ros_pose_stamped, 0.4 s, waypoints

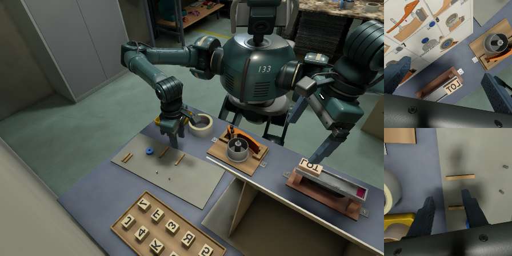R 448 -116 933, 0 1 -100, 99 12 0, 42. L 462 244 1128, 14 -22 -96, -84 -55 0, 110. Base. Camera 869 229 1513, -59 -40 -70, -49 87 -7
right_pose: {position: {x: 0.4482, y: -0.1161, z: 0.9333}, orientation: {x: -0.662, y: -0.749, z: 0.000, w: 0.004}}
right_gripper: {position: 0.0416}
left_pose: {position: {x: 0.4619, y: 0.2444, z: 1.1277}, orientation: {x: 0.872, y: -0.470, z: 0.117, w: 0.065}}
left_gripper: {position: 0.1100}
base: {forward: 0.0000, left: 0.0000, turn_left: 0.000}

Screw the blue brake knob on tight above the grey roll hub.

right_pose: {position: {x: 0.4946, y: -0.2201, z: 0.9030}, orientation: {x: -0.460, y: -0.888, z: 0.000, w: 0.004}}
left_pose: {position: {x: 0.4619, y: 0.2445, z: 1.1275}, orientation: {x: 0.872, y: -0.470, z: 0.117, w: 0.065}}
base: {forward: -0.0001, left: -0.0001, turn_left: 0.000}
